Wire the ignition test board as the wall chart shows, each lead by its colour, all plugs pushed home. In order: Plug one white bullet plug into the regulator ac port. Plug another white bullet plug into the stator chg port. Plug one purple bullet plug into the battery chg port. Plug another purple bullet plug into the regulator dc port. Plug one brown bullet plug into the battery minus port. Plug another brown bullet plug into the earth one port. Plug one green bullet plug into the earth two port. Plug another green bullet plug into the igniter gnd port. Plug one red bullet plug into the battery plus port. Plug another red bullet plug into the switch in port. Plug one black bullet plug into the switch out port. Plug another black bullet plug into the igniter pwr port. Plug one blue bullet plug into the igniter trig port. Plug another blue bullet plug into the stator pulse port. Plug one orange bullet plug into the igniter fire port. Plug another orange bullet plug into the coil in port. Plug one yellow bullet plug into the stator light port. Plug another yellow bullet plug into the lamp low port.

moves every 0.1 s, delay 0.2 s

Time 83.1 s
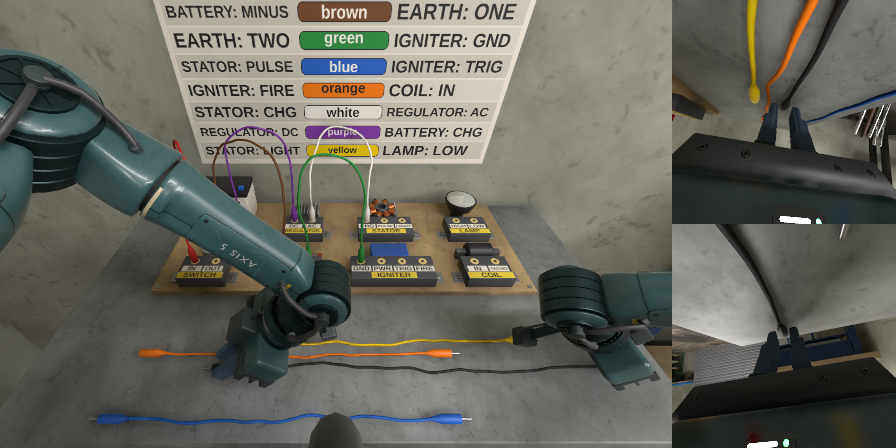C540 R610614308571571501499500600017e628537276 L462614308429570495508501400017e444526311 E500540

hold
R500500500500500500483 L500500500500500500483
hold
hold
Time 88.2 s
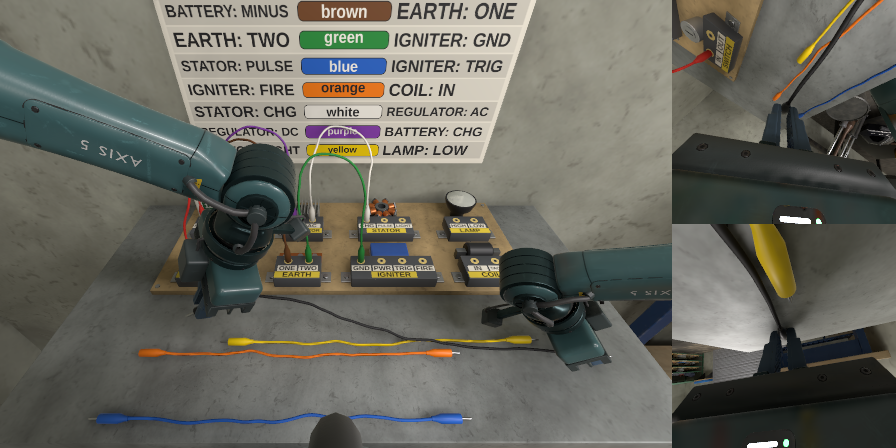C540 R601615313570571493510500600010e620538286 L460588314451587502537523410010e422505300 E500540

R490468505507506510500 L499490505507494493500
R487460507508507512500 L499488507509492491500
R486457508508507513500 L498487507510491491500
R485459509509508514500 L498488508510491491500
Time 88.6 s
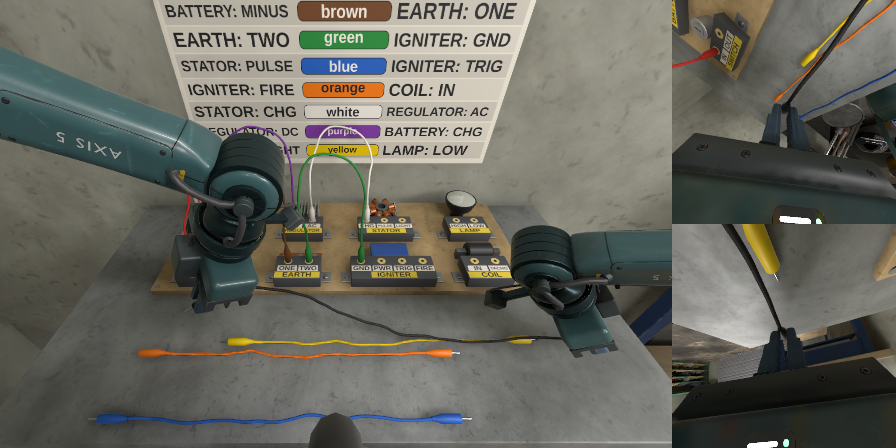C540 R599609314565576494513496599010e624535282 L460586315455589505542526413010e418504297 E500540

R481464511509508514500 L497489510509491491500
R477470512508507514500e500488496 L497490511509491491500
R473476514508507514500 L496491513510491491500
R470480516509508514500 L496492515510491491500
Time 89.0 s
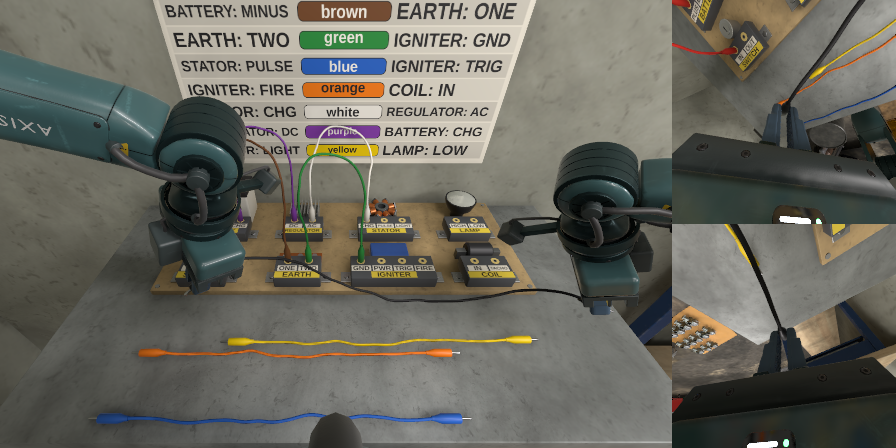C540 R591589318545589500528486595010e627529275 L459580320468594514559531425010e409502291 E500540

R468484517509508514500 L495494516510491491500
R466486518509507514500 L495495517510491491500
R463489518509507514500 L495495518510491491500
R461492519509508514500 L495495518510491491500e489503491
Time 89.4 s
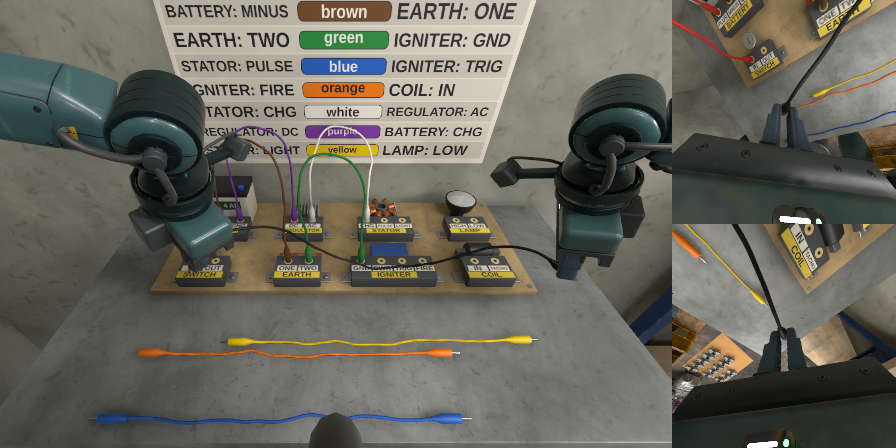C540 R579579325525596508542482589010e626526277 L457576326478594525573533440010e401503286 E500540

R461494520509508514500 L494496519510491491500
R460494521510507514500e489496513 L493496520510491491500
R459495521510507514500e489498513 L494497520509491491500
R459497520509507514500e488500514 L494498519509491491500
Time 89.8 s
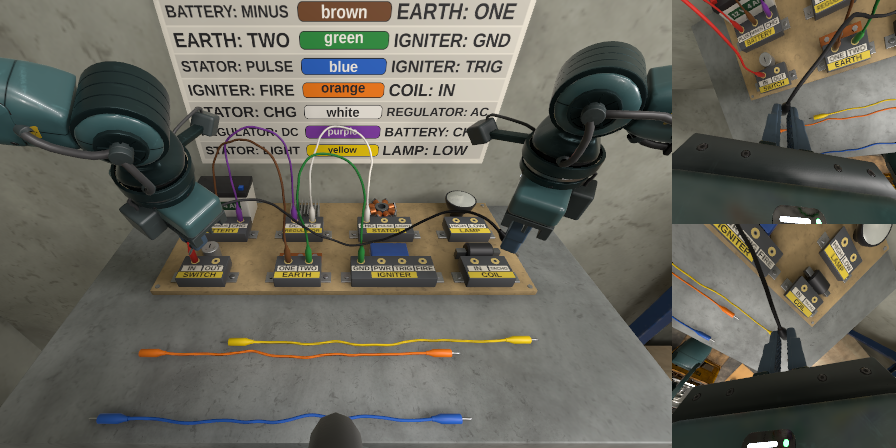C540 R562575333506598519556481580010e622525282 L454574334487592537585530456010e396506282 E500540

R461499520509507514500e488503514 L494499519510491491500
R462500520509507514500e489504513 L494501519510491491500
R464503519509508514500 L494504518510491491500
R467506518509508514500 L494507517510491491500
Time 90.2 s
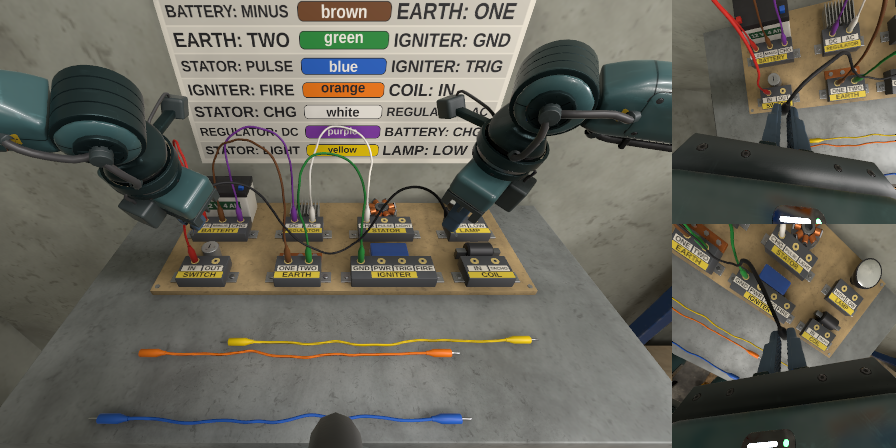C540 R546574341491595531567483572010e616524288 L452573341492588547592524470010e391509279 E500540

R471512516510507514500 L495513515510491491500
R476519514510507514500 L495520513510491491500
R486532510509507514500 L497532509509492492500
R494542505508506512500 L499541506508493492500
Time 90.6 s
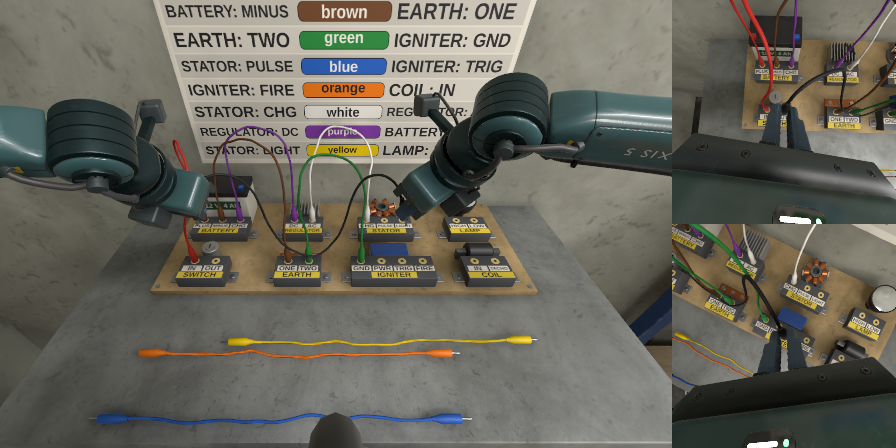C540 R530576349476586546578489562010e612528294 L449576350496581559598514487010e388515279 E500540

R499541502506505509500e506530496 L500540503507494494500e497532508
R500533501504503507500e503523497 L499532502505496496500e500526507
R501523501 L499522501
R501514500 L500513500
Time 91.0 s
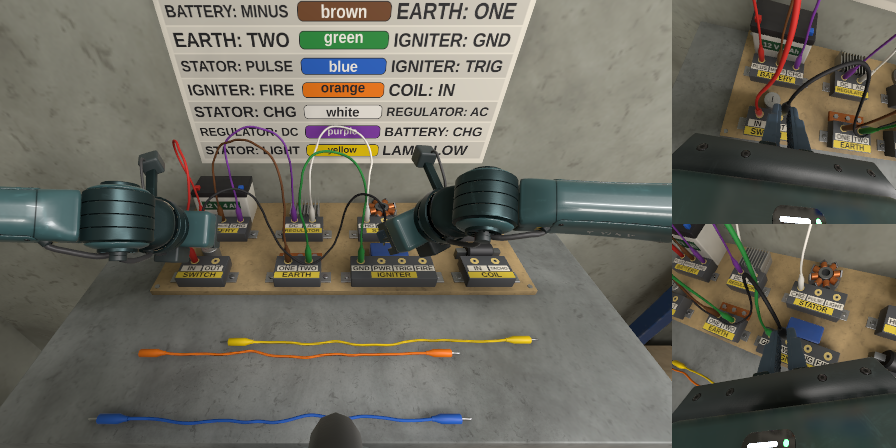C540 R524590353466573558585498553010e613541294 L447591353498573569600503500010e386527282 E500540

L500506500500500500500
R500502500
hold
R500500500
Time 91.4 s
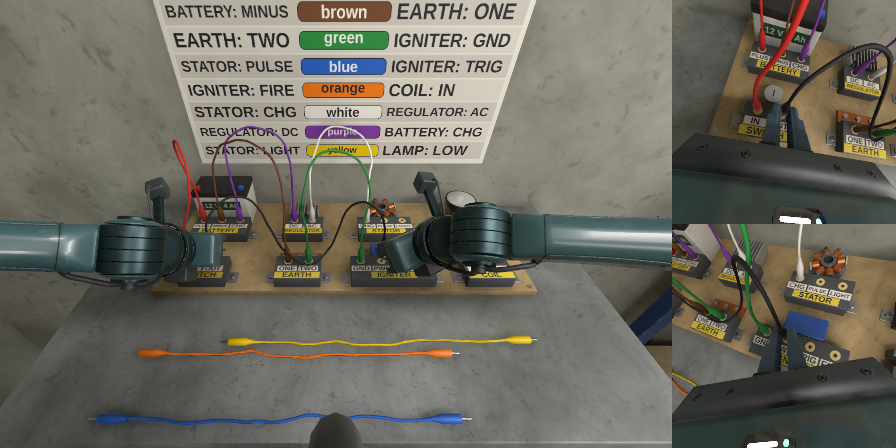C540 R525599353463570561586500551010e614546293 L447600354498570571600501502010e387532283 E500540

hold
R500501500 L500501500
R500503501 L501503500
R500506501 L501506500
R500508500 L500508500
R501506500
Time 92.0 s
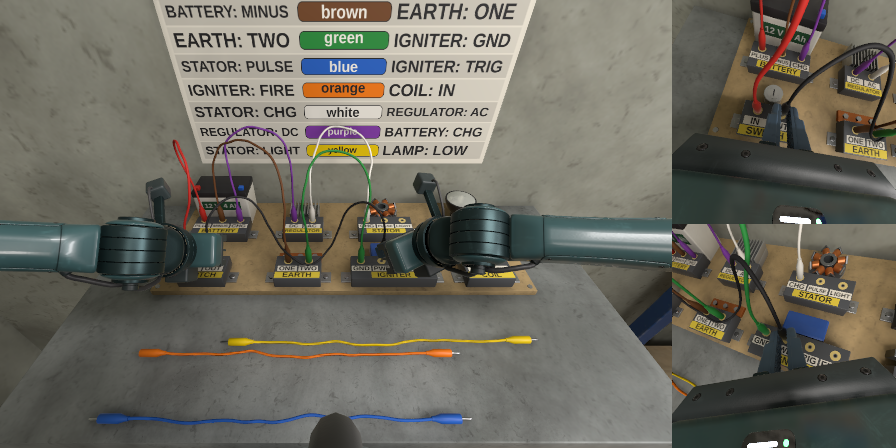C540 R525600353464570561586500551010e613546293 L447600354498570571600501502010e387532284 E500540

R500503500
L500502500
hold
R500503500 L500503500
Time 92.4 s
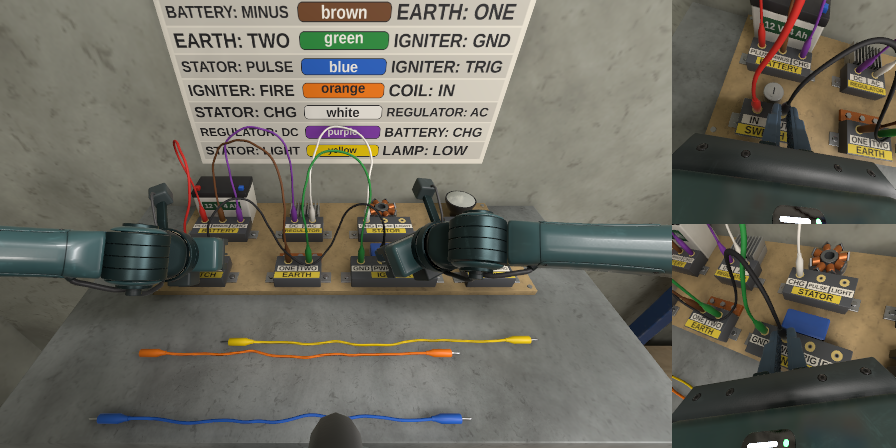C540 R525602354463570561586500551010e613548293 L447602354497570572600501503010e387533284 E500540

R500508500 L500508500499500499500
R500514500498500499500 L500514500498500499500
R500517500 L500517500497500500500
R500520500497501499500 L500520500496500500500
R500518500 L500519499e503503504
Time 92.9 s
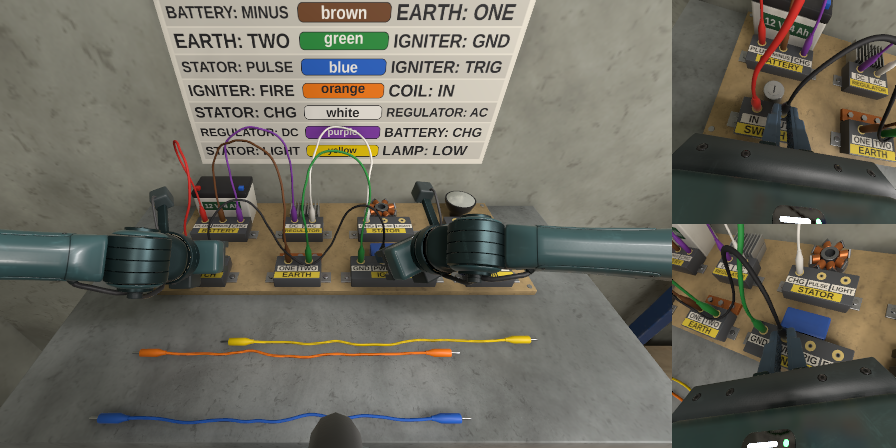C540 R525604354464570561586500551010e613549294 L447604354498570572600501503010e387534285 E500540

R500518500496500498500e496501504 Le503501504
hold
hold
hold
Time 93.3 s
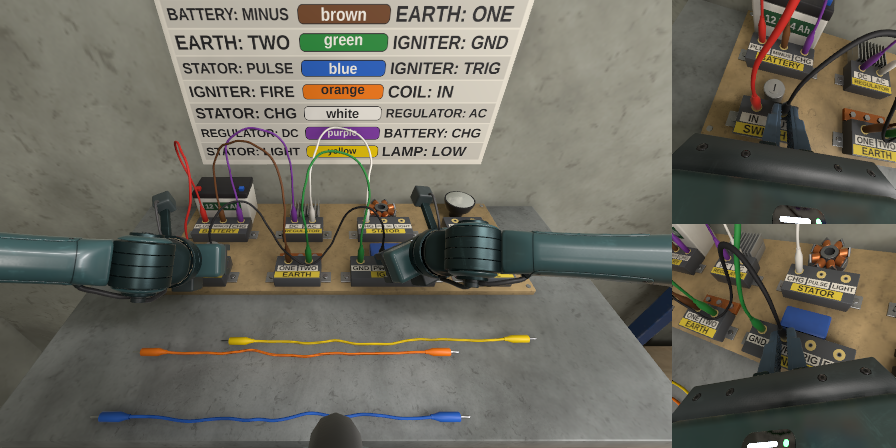C540 R525605355464569563586499551010e613550295 L447605355497569572600501503010e387535286 E500540

R500517500 L500516499
R500513500496500499500 L500512500
R500508500 L500508500496500500500
R500503500497500499500 L500503500498500500500
R500499500498500500500 L500499500
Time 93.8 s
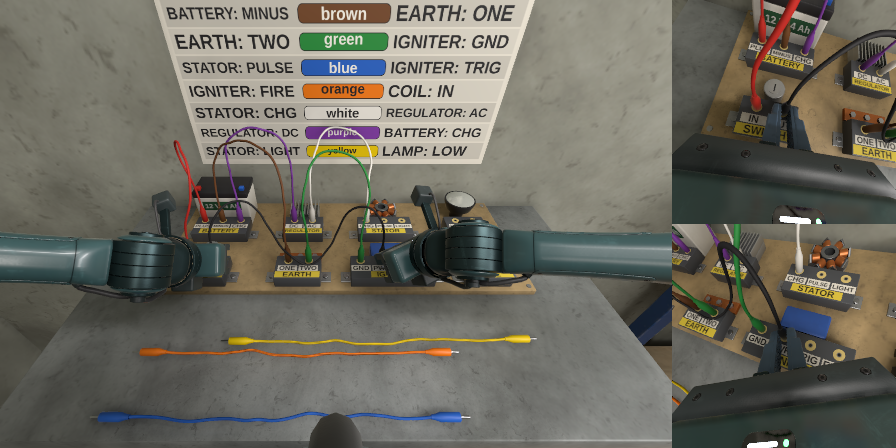C540 R525605354463569563586499551010e613549294 L447605355497569572600501503010e387534286 E500540

R500499500499500500500 L500498500499500500500
hold
hold
R500499500500500500510 L501498500501500500510
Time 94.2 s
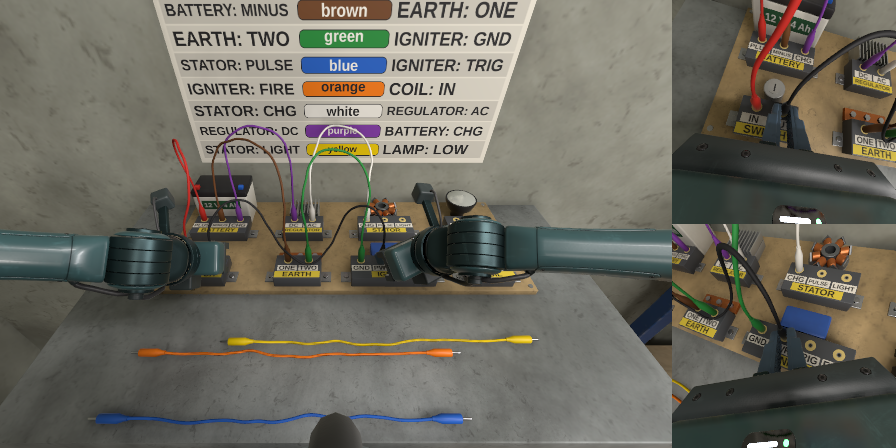C540 R525604353464570561586500551010e613549293 L447604354497570571600501503010e387534284 E500540

R500499500500500500507 L501498499501500500507
hold
hold
R501499499
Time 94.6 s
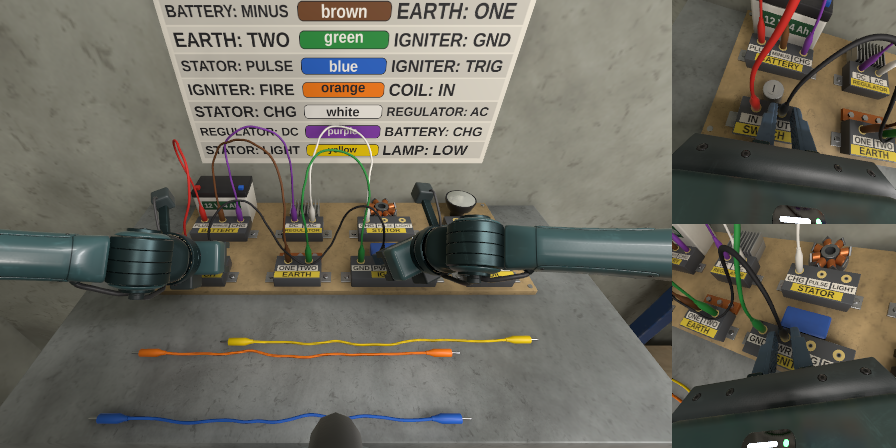C540 R525604354464570561586500551020e613549294 L447604354497570572600501503017e387534285 E500540

R503492494 L500493494
R506482489 L500482487
R509469485500499499500e512480490 L499468482499501501500e491483485
R510458483499498497500 L499458481497503503500e491477482
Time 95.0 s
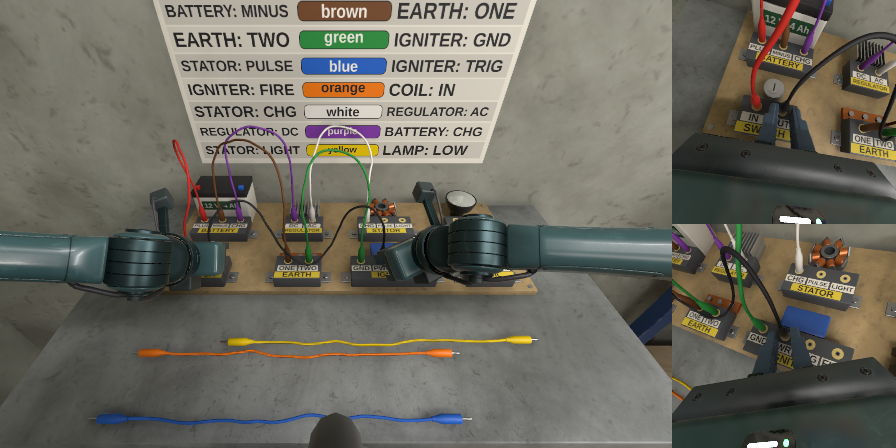C540 R525603352464570561586500551017e614548293 L447603353497570571600501503017e387534284 E500540

R507452485497497495500 L498453484495505504500e493476481
R504450489495497493500 L497451489494505506500e495475483
R503449492495496492500 L497450492493506507500e497475485
R502451492495495491500 L497450492493508508500e500477487
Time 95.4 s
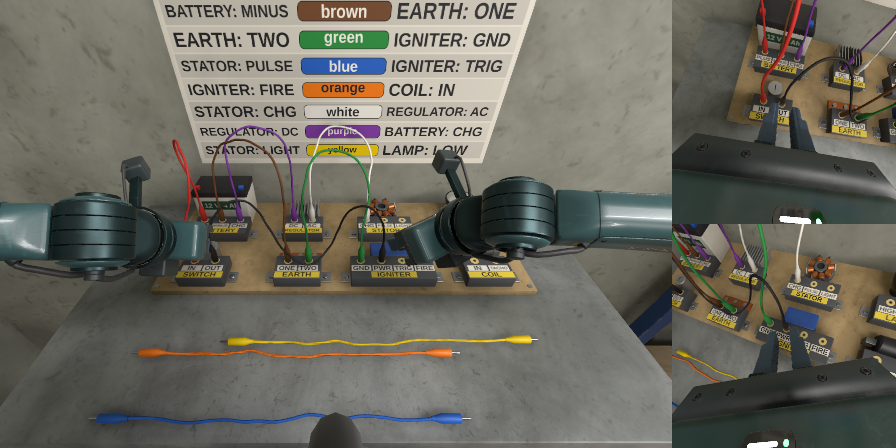C540 R529586346465573559585497553017e619537288 L447586345498573569600504499017e383525276 E500540

R502457490494494489500 L496457491491509509500e502479490
R502466488493493488500 L495466489490509510500
R503475487492493488500 L496475488489510511500
R503481486492493488500 L496481487489510511500
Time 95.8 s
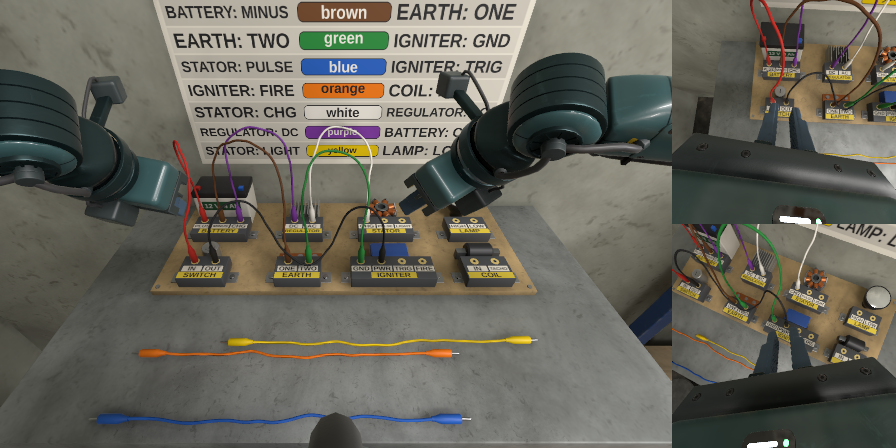C540 R530564342472582551579490560017e616523288 L445564341496580560598515486017e382515270 E500540

R503486486493493488500 L495487487489510511500
R503490487493493487500 L495491487489510511500
R503494487493493487500 L495494487489510510500
R503495487493493487500 L495495487489511510500
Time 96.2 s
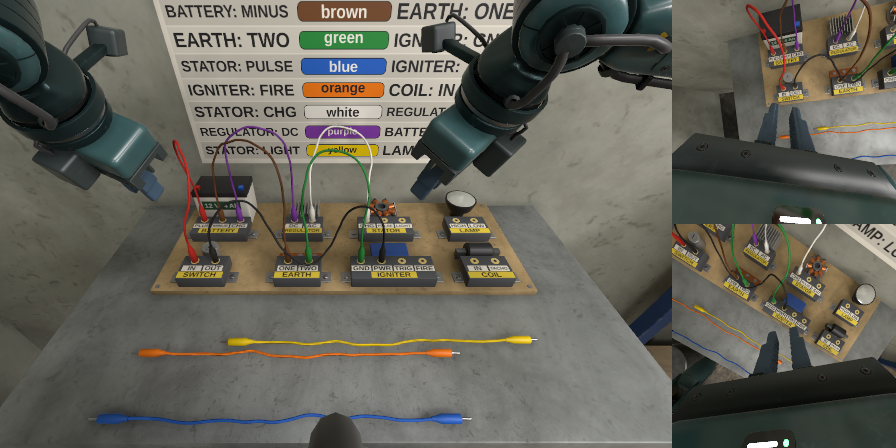C540 R532555335483591538570483570017e611515290 L444555335491588547591526468017e385509270 E500540

R503497486493493488500 L495497487489511511500
R504498486493493488500 L495498487490510511500
R504500486493493488500 L495500487490510510500
R503501486493493487500 L494501486489510510500
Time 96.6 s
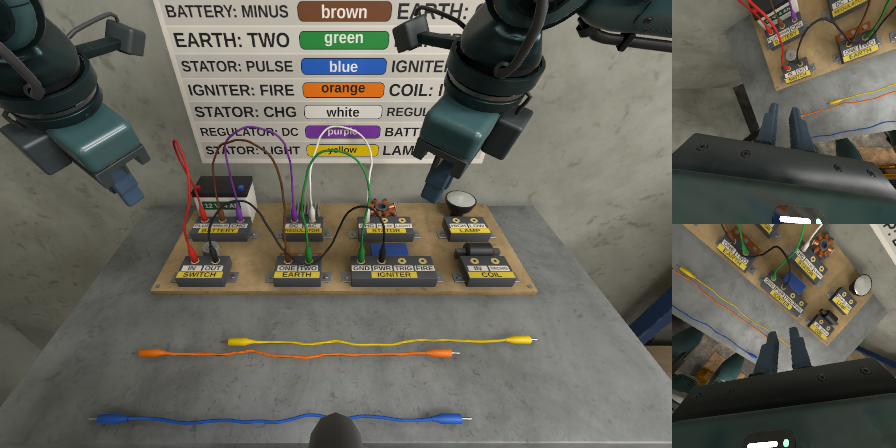C540 R533553329498596527558479579017e605510292 L442553329483593533579532448017e387506271 E500540

R503503486493494487500 L494503485489510511500e507492504
R504505485493493487500 L495505485489510511500e508492504
R504508484493493488500e486490502 L495507484489510511500
R504510483493493488500e485486500 L494510484489510510500
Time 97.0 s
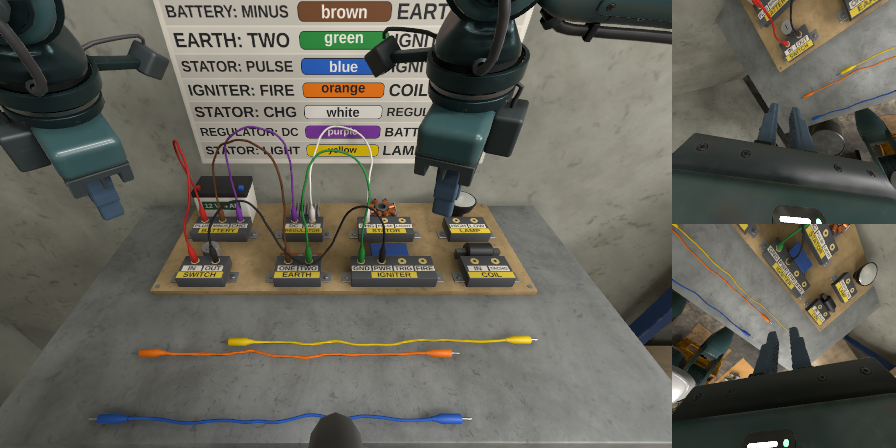C540 R535553323514597518545478587017e599507295 L439553322473594521564534432017e390504272 E500540

R504513483493493488500e484485500 L494514483489510510500
R504517482492493488500e483487501 L494518483489510510500
R505522481492493487500e481491503 L494522482489511511500
R504526480493493488500e478492504 L493526480489511511500
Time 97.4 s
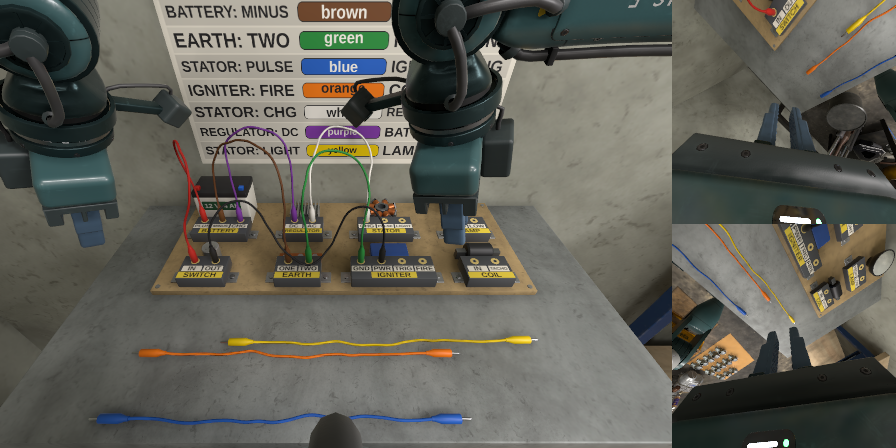C540 R536558316531594510531480593017e593502295 L437558315461591511548530417017e392502275 E500540

R504532479493493488500e476498508 L493532479489510510500
R505539478493493488500e474508514 L493538478490510509500
R504544477493494488500 L494543478490510509500
R504545477494494489500 L494545477490509509500
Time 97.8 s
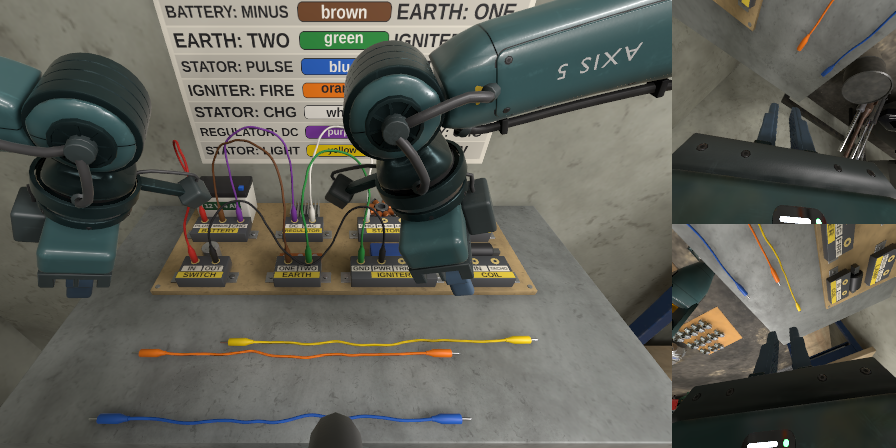C540 R539569307548587504517486598017e583499298 L434569307447585503529522407017e395504280 E500540

R504545477494493489500 L494545477490509509500
R504544478494494490500 L494543478490509509500
R503537481495495492500 L495536482492508507500e521520524
R502526486496496494500 L497526487494505505500
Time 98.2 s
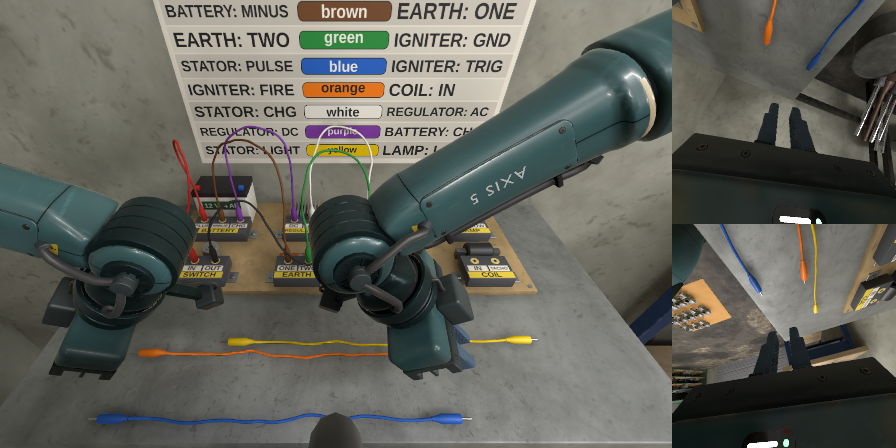C540 R541589297563577502505494600017e569508306 L431589297435576500512510401017e401512291 E500540

R501514493 L499514493497503503500
R500505498499500499500
L500500500
hold
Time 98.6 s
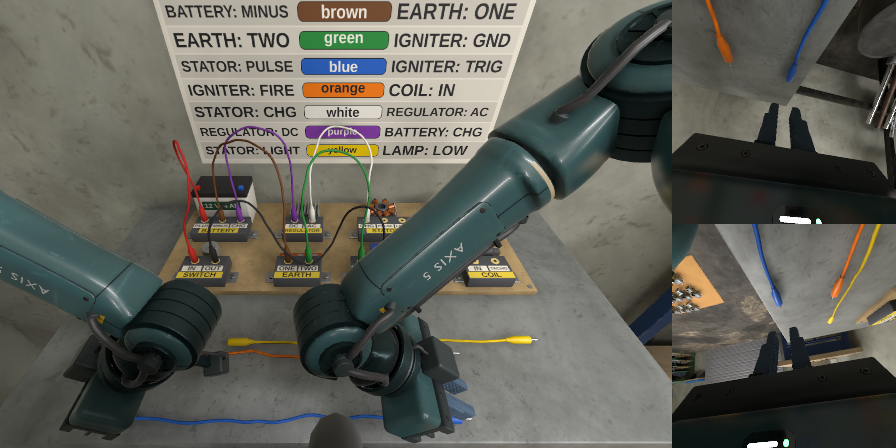C540 R542601291570571501499499600017e560518310 L430601291429570499503501400017e408520299 E500540

R500501500 L500501500
R500512500 L500512500
R500524500 L499524500
R500526501 L499526500
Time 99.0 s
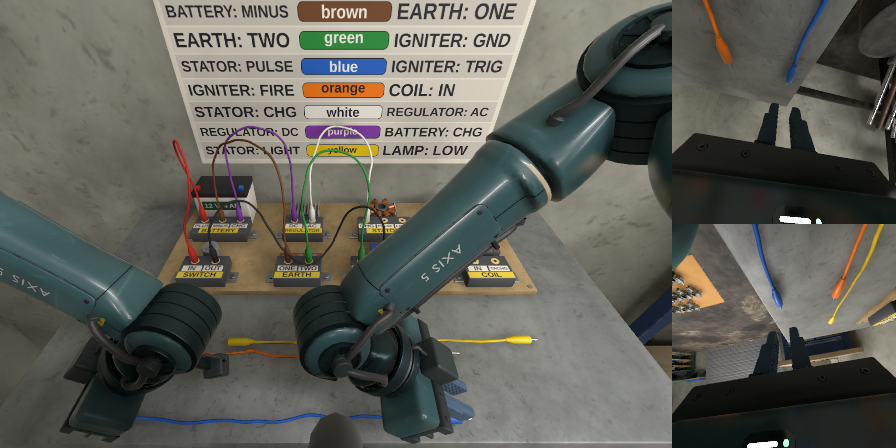C540 R542601291571571501500500600017e560518310 L430601291429570499503501400017e408520299 E500540

R500521501 L500521500
R500516500 L501516500
R500512499 L500512500
R500507500 L500507500
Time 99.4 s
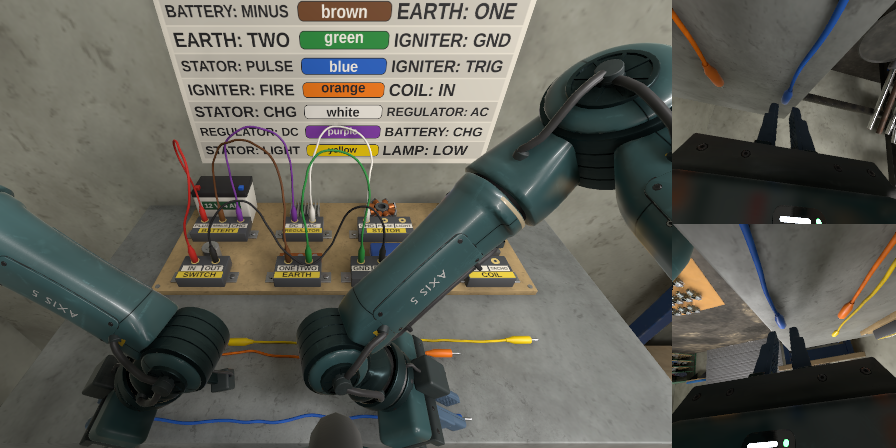C540 R542612291571571500500500600017e557525312 L430611291429570499503501400017e410527302 E500540

hold
R500500500 L500500500
R500500500500499500483 L500500500500500499483
hold
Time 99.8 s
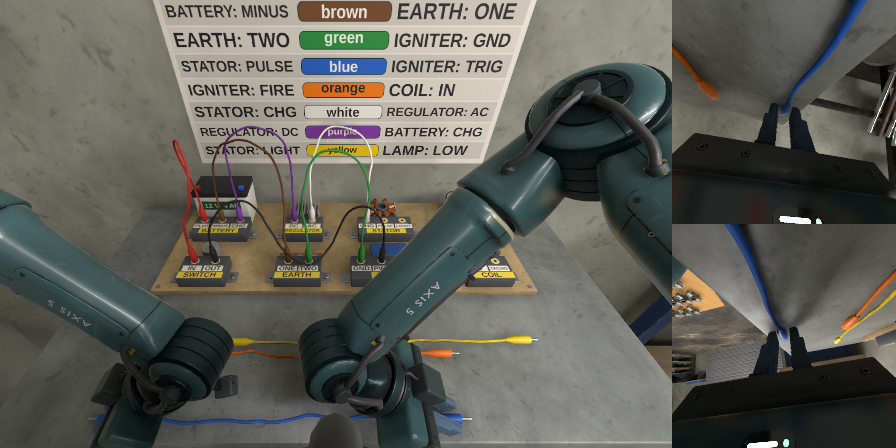C540 R542615291571571500500500600017e556528312 L430615291429570499503501400017e411530303 E500540

R500500500500500500500
hold
hold
hold
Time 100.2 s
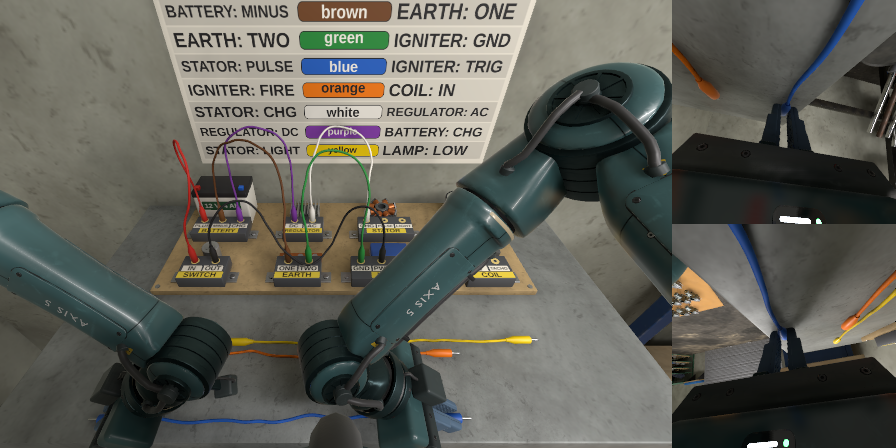C540 R542615291571571501499500600010e556528312 L430615291429571499503501400010e411529303 E500540

R499492504501501502500 L504490503501498499500
R498483509502502504500 L510478507503496497500
R498474514503503507500 L516467510505495494500
R498468518504504509500e527469491 L520459513507494493500
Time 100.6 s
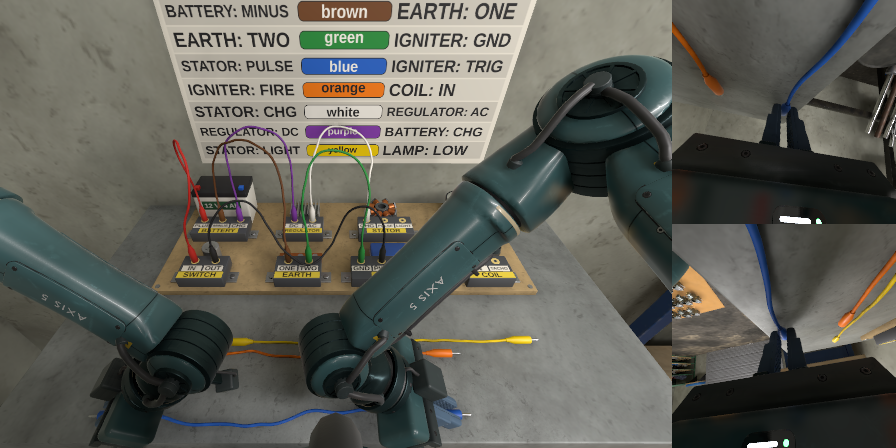C540 R541612292569572501500499600010e557527312 L431612292430572498505502400010e410528303 E500540

R497465520504505509500e529469489 L522454514507493492500
R497465520504505509500e529473487 L522454515507493492500
R497465520505504509500 L522454515507493492500
R497465520505504509500 L523455515507493492500e501472486
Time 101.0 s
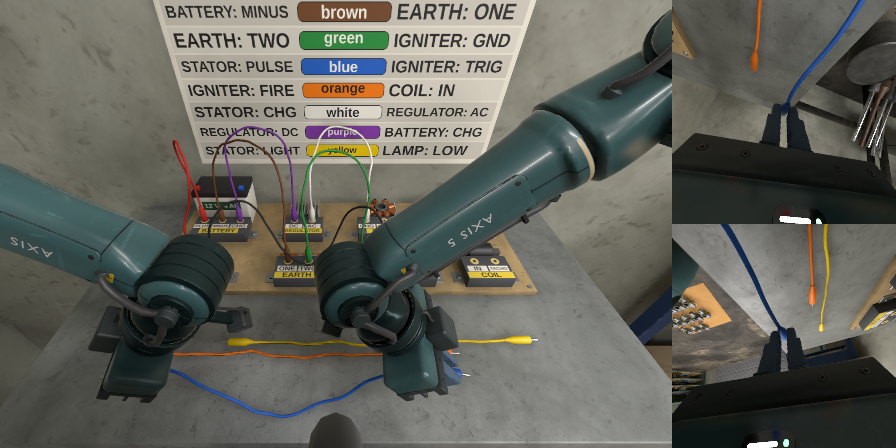C540 R540599300559581501507494600010e568514309 L440593298439580500515511402010e407516297 E500540

R497466522505505510500 L526456516508492492500e505474489
R498468525505505511500 L529458517509491491500
R499471527505505512500 L532462517510491490500
R499473528506506513500 L535465518510491489500
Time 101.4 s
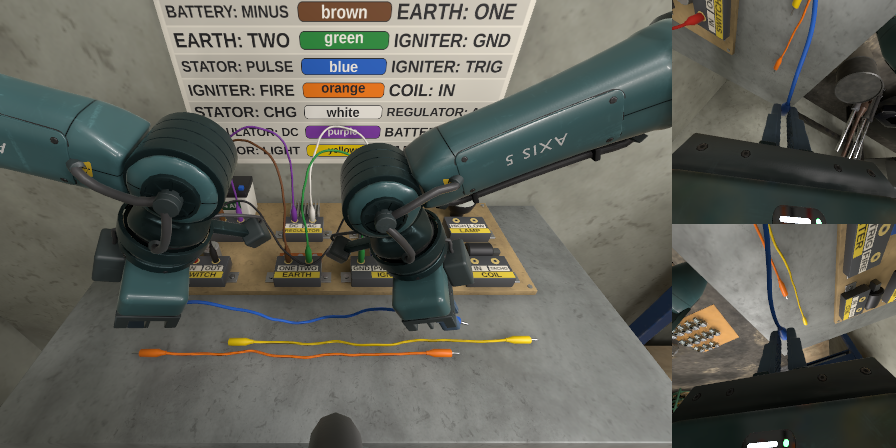C540 R539583309546589504516488598010e581505302 L451573304450587504528520406010e407505291 E500540

R499477529507507514500 L538470518510490488500
R499481529507506514500 L539475517510490488500e518486500
R500484530506506513500 L540480516511490488500e520486501
R501486530506506513500 L540483516511490488500e520489502
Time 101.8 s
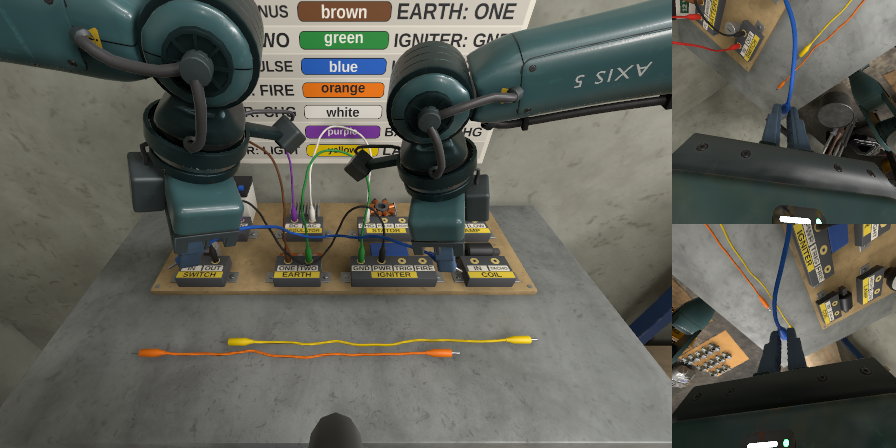C540 R538572322527596509528483595010e592503296 L467558312465593511546527415010e412498290 E500540

R501490530507506514500 L540487516511491488500
R502492529507507514500 L541490515510491488500
R502494529506506513500 L542492515510490488500
R502495530507506513500 L542495515511490488500
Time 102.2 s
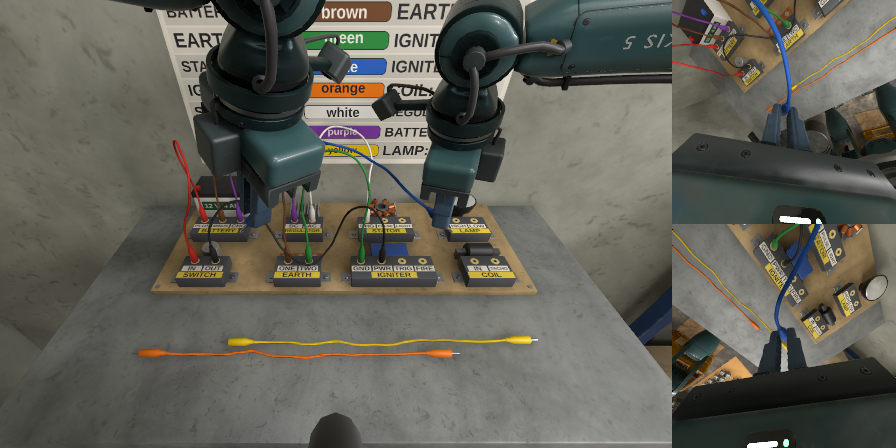C540 R539566335508598516540482590010e600505293 L485551319479595522562531428010e422493291 E500540

R502497530507506514500e512508495 L541497515511491488500
R502498530506506514500 L541498515510491488500
R501499530506507514500 L540501516510490488500e526496502
R500502530507507514500 L539504517511490488500
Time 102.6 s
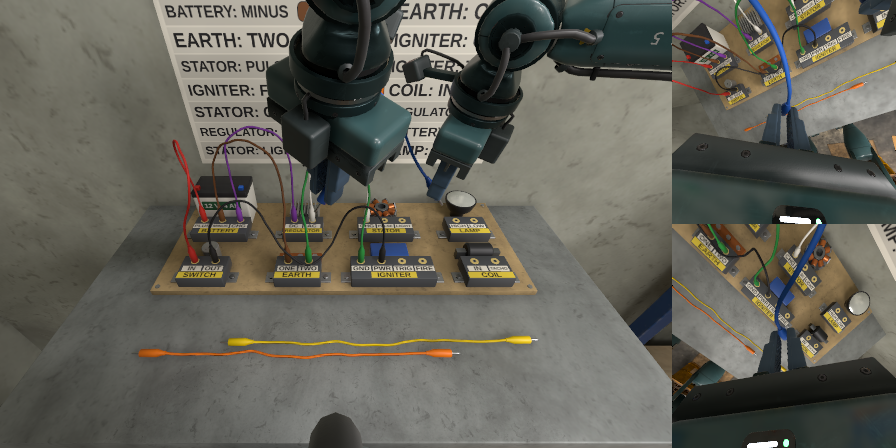C540 R539564348490596526552483584010e606509291 L503549326492593535578528444010e433491293 E500540

R500505529507506513500 L537508517511491488500
R498508530507506513500 L535513518510491488500
R496513531507506514500 L532521521510491488500
R494519530506506514500 L529529522510491488500
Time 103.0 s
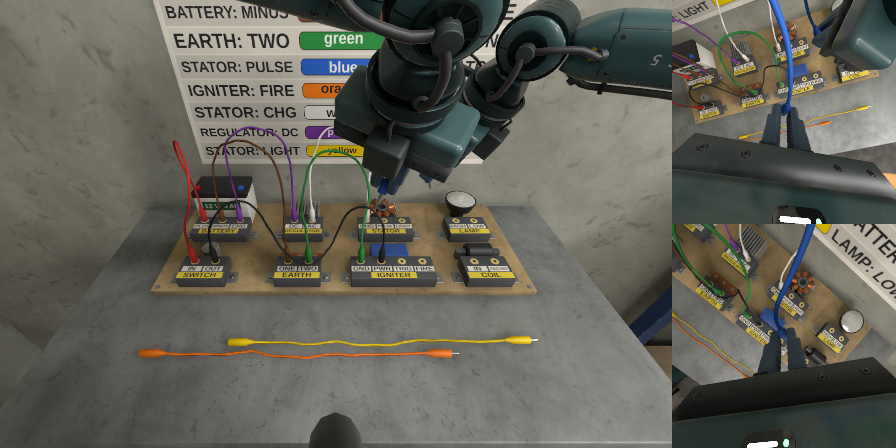C540 R539565361474589536563487577010e610515291 L520552333502587549589521460010e445491295 E500540

R492525525505505512500 L521538522509492489500
R489530521505505509500 L513545522508493491500
R488534518504504507500 L506549520506494493500e517522511
R488535515503503507500 L502550518505495494500e515524511
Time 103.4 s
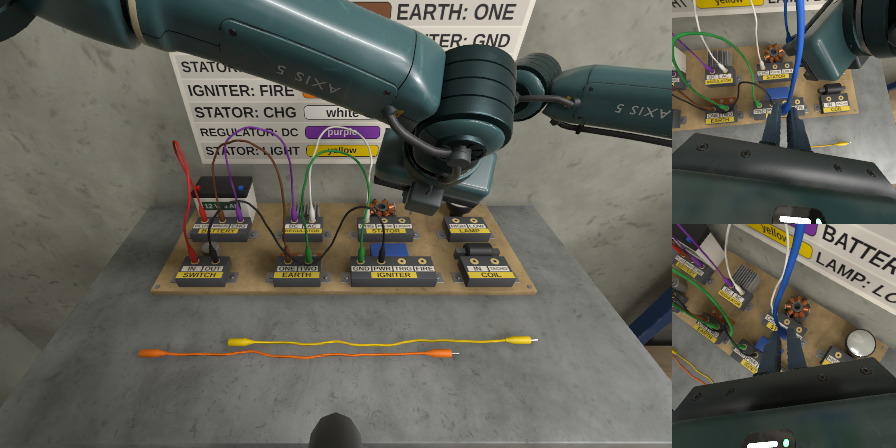C540 R536575374461580546571495570010e610524294 L531565343508578562596510475010e456496298 E500540

R489532514503503506500 L501547517504496495500e513526511
R490529512503502505500 L501543515504497495500e508533514
R492526509502502504500 L501536512503497496500e502535514
R495523506502502503500 L501529508502498498500e502529510
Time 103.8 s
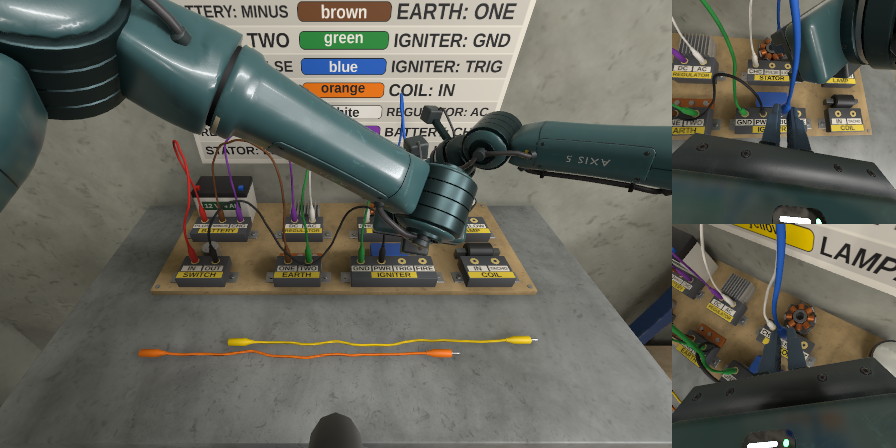C540 R531589381456573552575498566010e607532298 L533586351510572568598503483010e463507303 E500540

R497518503 L501521504502499499500e502520506
R499512501 L500513501e499513504
R500506500 L499506500500500500500e498508503
hold
